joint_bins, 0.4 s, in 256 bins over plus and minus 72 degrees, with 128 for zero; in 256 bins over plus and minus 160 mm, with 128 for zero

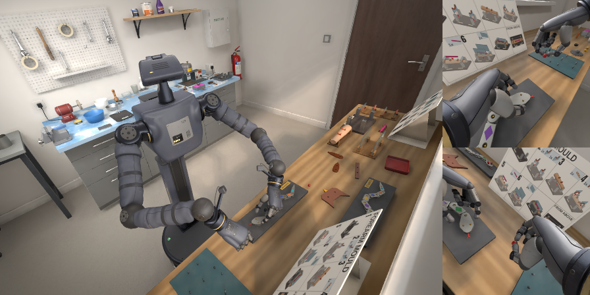R joints 48 26 -41 89 50 -72 21, 620 -98 90, -9 20 -98, 93 38 -1, 1, tips 17 34 107, 19 56 109, 6 45 65, -10 42 58, -22 41 53. L joints 43 34 -50 86 80 -49 17, 580 55 53, -23 -59 -77, -92 40 -3, 28, tips 15 -17 124, 14 -76 126, 7 -44 67, -10 -43 59, -21 -39 53. Torso joints 731. Base. Camera 963 -403 824, -66 50 -56, 65 75 -9

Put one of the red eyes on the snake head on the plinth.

131 113 113 128 112 127 129 0 128 128 128 128 128 128 128 128 128 128 128 128 128 128 128 118 141 141 132 144 133 131 76 128 128 128 129 128 128 127 128 131 128 130 131 128 128 129 128 128 128 128
